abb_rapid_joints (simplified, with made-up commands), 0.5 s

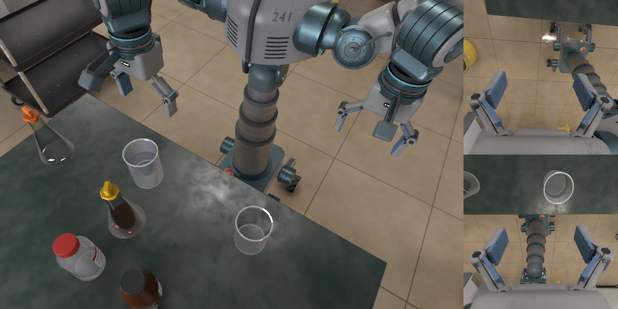R joints 135 22 -108 94 -53 87 -114, 449 -54 1127, 0 0 -100, 0 -100 0, 96. L joints 15 134 7 127 -44 79 -149, 303 334 1121, 0 -1 -100, 0 -100 1, 96. Torso joints 311. Base. Camera 737 283 1553, -51 -27 -81, -51 86 4
T_ROB_R: MoveAbsJ [134.5,22.1,-107.8,94.5,-53.2,87.2,-114.4], v10, fine, tool0;
T_ROB_R: g_MoveTo 96.0;
T_ROB_L: MoveAbsJ [15.3,133.9,6.9,127.3,-43.6,78.7,-149.2], v10, fine, tool0;
T_ROB_L: g_MoveTo 96.0;
Set_torso [310.8];
Set_base [0.0,0.0,0.0];

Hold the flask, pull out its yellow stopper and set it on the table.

T_ROB_R: MoveAbsJ [133.3,21.4,-107.6,91.6,-53.9,88.2,-117.8], v30, fine, tool0;
T_ROB_R: g_MoveTo 85.2;
T_ROB_L: MoveAbsJ [25.8,121.0,-2.6,132.3,-55.5,78.0,-151.0], v150, fine, tool0;
T_ROB_L: g_MoveTo 93.0;
Set_base [0.0,0.3,0.0];
